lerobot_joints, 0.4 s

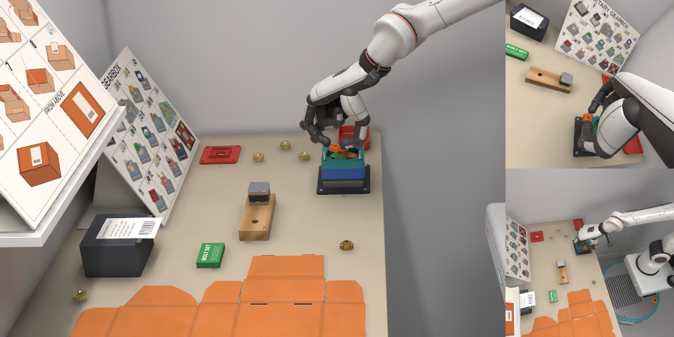R joints 23 -16 135 -6 27 -7, 486 -157 923, 2 -1 -100, 92 -39 2, 9, tips 25 44 155, 26 85 157, 9 64 91, -14 60 82, -31 59 74. Torso joints 405. Base. Camera 423 1433 1677, 13 -89 -44, -99 -11 -9
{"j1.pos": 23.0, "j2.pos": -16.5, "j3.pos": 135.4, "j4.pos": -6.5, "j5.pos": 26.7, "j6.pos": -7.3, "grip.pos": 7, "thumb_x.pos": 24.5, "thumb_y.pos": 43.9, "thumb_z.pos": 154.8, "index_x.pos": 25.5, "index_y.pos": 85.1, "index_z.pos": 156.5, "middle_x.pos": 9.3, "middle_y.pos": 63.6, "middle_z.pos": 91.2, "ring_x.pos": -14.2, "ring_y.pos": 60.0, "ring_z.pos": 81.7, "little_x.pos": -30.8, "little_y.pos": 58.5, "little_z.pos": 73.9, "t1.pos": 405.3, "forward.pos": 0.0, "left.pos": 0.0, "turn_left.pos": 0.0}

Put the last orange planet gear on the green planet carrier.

{"j1.pos": 30.2, "j2.pos": -13.2, "j3.pos": 132.8, "j4.pos": 14.9, "j5.pos": 28.3, "j6.pos": -38.4, "grip.pos": 0, "thumb_x.pos": 25.4, "thumb_y.pos": 48.8, "thumb_z.pos": 152.6, "index_x.pos": 26.1, "index_y.pos": 81.2, "index_z.pos": 154.7, "middle_x.pos": 9.3, "middle_y.pos": 63.7, "middle_z.pos": 91.1, "ring_x.pos": -14.6, "ring_y.pos": 59.6, "ring_z.pos": 82.2, "little_x.pos": -30.1, "little_y.pos": 57.7, "little_z.pos": 74.6, "t1.pos": 405.3, "forward.pos": 0.0, "left.pos": 0.0, "turn_left.pos": 0.0}
